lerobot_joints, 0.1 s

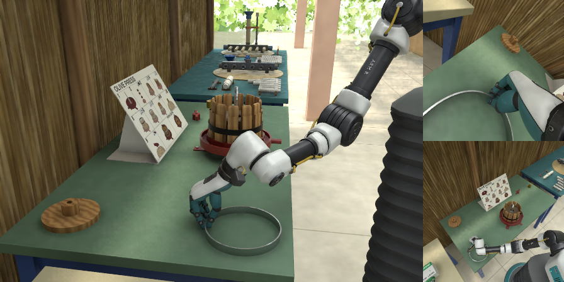R joints 26 13 64 -18 -67 58, 542 -425 15, -1 2 -100, 54 -84 -2, 0, tips 15 41 124, 21 52 126, 2 50 125, -13 47 121, -27 49 110. Torso joints 368. Base. Camera 1174 132 560, -71 -60 -36, -65 76 0
{"j1.pos": 26.0, "j2.pos": 13.1, "j3.pos": 63.6, "j4.pos": -17.8, "j5.pos": -67.4, "j6.pos": 58.0, "grip.pos": 0, "thumb_x.pos": 15.4, "thumb_y.pos": 40.9, "thumb_z.pos": 123.7, "index_x.pos": 21.1, "index_y.pos": 51.6, "index_z.pos": 125.6, "middle_x.pos": 2.2, "middle_y.pos": 50.5, "middle_z.pos": 125.1, "ring_x.pos": -12.7, "ring_y.pos": 46.6, "ring_z.pos": 120.9, "little_x.pos": -27.3, "little_y.pos": 49.4, "little_z.pos": 109.7, "t1.pos": 368.1, "forward.pos": 0.0, "left.pos": 0.0, "turn_left.pos": 0.0}

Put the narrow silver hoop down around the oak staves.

{"j1.pos": 30.6, "j2.pos": 15.3, "j3.pos": 60.3, "j4.pos": -8.4, "j5.pos": -72.7, "j6.pos": 53.2, "grip.pos": 0, "thumb_x.pos": 21.1, "thumb_y.pos": 80.8, "thumb_z.pos": 98.4, "index_x.pos": 18.8, "index_y.pos": 26.8, "index_z.pos": 112.5, "middle_x.pos": 5.2, "middle_y.pos": 38.0, "middle_z.pos": 118.2, "ring_x.pos": -11.2, "ring_y.pos": 41.8, "ring_z.pos": 118.9, "little_x.pos": -27.2, "little_y.pos": 49.3, "little_z.pos": 109.7, "t1.pos": 368.1, "forward.pos": 0.0, "left.pos": 0.0, "turn_left.pos": 0.0}
